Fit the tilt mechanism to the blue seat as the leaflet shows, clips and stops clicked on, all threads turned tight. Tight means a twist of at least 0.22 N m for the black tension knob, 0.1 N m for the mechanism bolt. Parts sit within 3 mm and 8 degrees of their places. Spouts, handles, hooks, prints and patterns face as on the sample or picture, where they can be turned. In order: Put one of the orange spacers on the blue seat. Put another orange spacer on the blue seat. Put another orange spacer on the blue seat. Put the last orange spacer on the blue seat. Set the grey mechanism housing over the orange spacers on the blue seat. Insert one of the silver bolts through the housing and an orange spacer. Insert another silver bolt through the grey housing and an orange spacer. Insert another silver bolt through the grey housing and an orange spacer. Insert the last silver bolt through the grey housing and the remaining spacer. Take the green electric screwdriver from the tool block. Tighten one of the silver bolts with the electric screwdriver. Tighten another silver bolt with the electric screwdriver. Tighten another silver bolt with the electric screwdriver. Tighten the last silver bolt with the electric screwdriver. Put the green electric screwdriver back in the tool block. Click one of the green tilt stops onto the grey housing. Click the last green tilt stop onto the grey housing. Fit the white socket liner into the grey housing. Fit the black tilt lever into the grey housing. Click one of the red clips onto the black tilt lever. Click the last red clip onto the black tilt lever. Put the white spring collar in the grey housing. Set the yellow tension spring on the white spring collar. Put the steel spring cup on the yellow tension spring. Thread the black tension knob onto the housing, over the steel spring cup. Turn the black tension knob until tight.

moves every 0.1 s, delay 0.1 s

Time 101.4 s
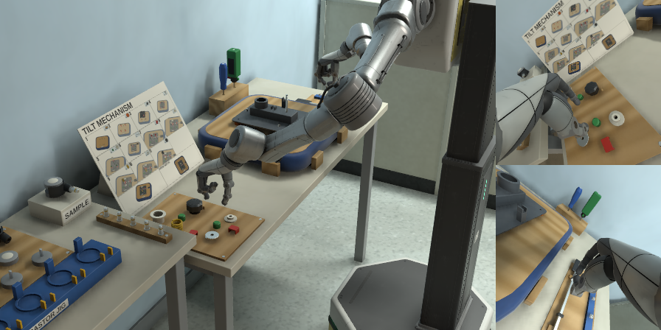C528 R566746867497600501412497548000t518543622i519561624m507548572r489545564e677708854 L475751673500600500588500452022t514477634i517423636m507453581r490457571e557655617

R456489470500500502500t500504499m500500498 Lt501494500i500504500
R456489470 Lt500491498i501513497m500500498r500500499
R456490470500499502500i500496498r500500499 Lt500501500i500501500m500499500r499500500
R457489470r500499500e452507489 Lt500500501i499498501
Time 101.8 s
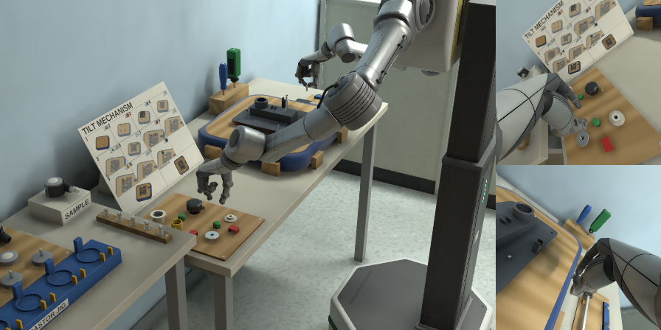C528 R549742856495600501412496548000t518542623i519561624m507548570r489546563e662713851 L474752673500600500588500452010t515469633i517433634m507453579r490457571e557655617

R457489470500500502500t500503499i500497499m500500502r500499501e452504488 Lt500489498i501509498m500500499r500500499
R457489470500500502500t500503499r500499502e451502486 Lt500501500i500499500m499500500r501500500
R457489470500500502500t500503499m500500502e452500484 Lt499503500r500500501
R457489470500500502500t500503499e452497483 Lm500500501r500500501
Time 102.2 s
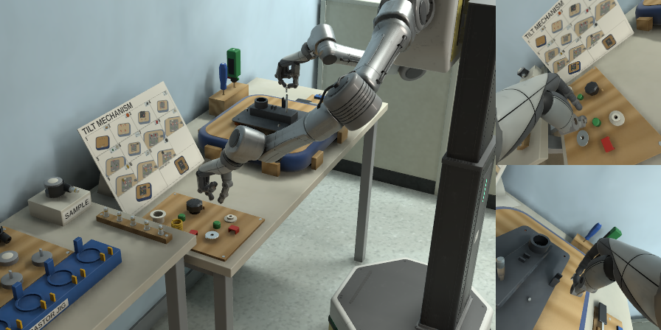C528 R530738842493600501412494548000t518543623i519561624m507548572r489545564e641716845 L474752673500600500588500452009t516467633i517432635m506453580r490457571e557655617

R456489470500500502500e453495482
R456489469500500502500e453489490 Li499499500
R456491469500500502500e453480505
R457495470500500502500t500504499i501495498e454476508
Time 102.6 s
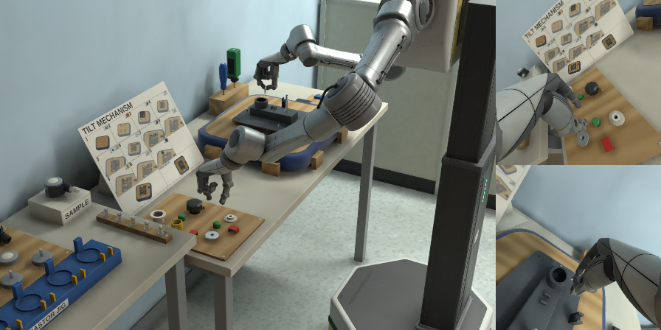C528 R510734829492600501413492548000t518543623i519561624m507548572r489545564e621713838 L474752673500600500588500452015t515471634i517428635m507453580r489457571e558655617

R458503472500500502500e457476503
R461512474t500505498i501494497m500500499r500501499e463482491
R471523481t500506497m500500498e476491484
R482529487499500502500r500501498e488498483
